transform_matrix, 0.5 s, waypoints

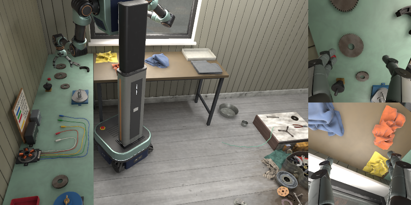R 353 -379 271, 0 0 -100, 0 100 0, 126, tips 0 -75 146, 12 74 147, -12 74 147. L 482 250 101, 0 0 -100, -55 -84 0, 113, tips 0 65 146, 12 -65 147, -12 -65 147. Base. Camera -1252 921 1123, 55 -57 -61, -67 -74 8
right matrix: -1.000 0.000 -0.002 0.353 0.000 1.000 0.002 -0.379 0.002 0.002 -1.000 0.271; gripper: 0.126; thumb: 0.000 -0.075 0.146; index: 0.012 0.074 0.147; middle: -0.012 0.074 0.147
left matrix: 0.838 -0.545 -0.002 0.482 -0.545 -0.838 0.000 0.250 -0.002 0.001 -1.000 0.101; gripper: 0.113; thumb: 0.000 0.065 0.146; index: 0.012 -0.065 0.147; middle: -0.012 -0.065 0.147
base: 0.000 0.000 0.000

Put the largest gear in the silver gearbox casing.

right matrix: -1.000 0.000 -0.001 0.353 0.000 1.000 0.001 -0.379 0.001 0.001 -1.000 0.271
left matrix: 0.855 -0.519 0.001 0.497 -0.519 -0.855 0.001 0.276 0.000 -0.002 -1.000 0.059; gripper: 0.095; thumb: 0.000 0.060 0.147; index: 0.012 -0.059 0.148; middle: -0.012 -0.059 0.148
